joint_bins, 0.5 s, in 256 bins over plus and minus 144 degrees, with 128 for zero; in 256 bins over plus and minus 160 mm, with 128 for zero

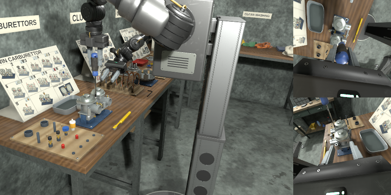R joints 61 59 -98 119 -12 8 -126, 418 -129 1007, 13 90 -42, 99 -15 0, 48. L joints 117 7 -107 118 -63 17 105, 410 36 1137, 0 -4 -100, -99 12 0, 33. Torso joints 852. Base. Camera -19 987 1428, 18 -90 -40, -97 -23 6

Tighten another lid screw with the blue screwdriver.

128 128 128 128 128 128 128 110 129 127 125 127 131 131 74 0 128 128 128 128
